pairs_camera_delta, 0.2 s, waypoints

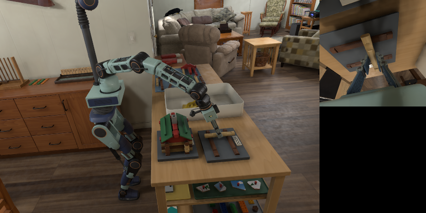R 319 141 1124, 47 76 44, -4 -48 87, 23. Base. Camera 764, -9 -87 -49

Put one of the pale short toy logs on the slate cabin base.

position x=+0 y=+0 z=+0 grip=-23 | base forward=+1 left=-31 turn_left=-0.1
